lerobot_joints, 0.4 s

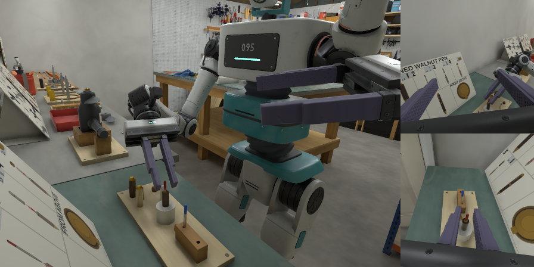R joints 26 3 -27 102 53 -79 142, 470 95 109, 17 81 -56, 98 -20 1, 26. L joints 148 14 128 126 85 99 -150, 419 300 329, 67 -72 -18, -71 -69 14, 128. Torso joints 379. Base. Camera 702 522 385, -57 -76 -32, -80 59 4
{"right_j1.pos": 25.5, "right_j2.pos": 3.4, "right_j3.pos": -27.0, "right_j4.pos": 101.7, "right_j5.pos": 53.5, "right_j6.pos": -79.1, "right_j7.pos": 141.8, "right_grip.pos": 20, "left_j1.pos": 148.0, "left_j2.pos": 13.5, "left_j3.pos": 128.4, "left_j4.pos": 125.5, "left_j5.pos": 85.4, "left_j6.pos": 99.3, "left_j7.pos": -149.8, "left_grip.pos": 100, "t1.pos": 379.0, "forward.pos": 0.0, "left.pos": 0.0, "turn_left.pos": 0.0}

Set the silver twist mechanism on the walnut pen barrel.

{"right_j1.pos": 33.4, "right_j2.pos": 6.2, "right_j3.pos": -28.7, "right_j4.pos": 100.5, "right_j5.pos": 57.9, "right_j6.pos": -89.0, "right_j7.pos": 137.4, "right_grip.pos": 20, "left_j1.pos": 148.0, "left_j2.pos": 13.5, "left_j3.pos": 128.4, "left_j4.pos": 125.5, "left_j5.pos": 85.4, "left_j6.pos": 99.3, "left_j7.pos": -149.8, "left_grip.pos": 100, "t1.pos": 378.9, "forward.pos": -0.2, "left.pos": 0.0, "turn_left.pos": 0.0}
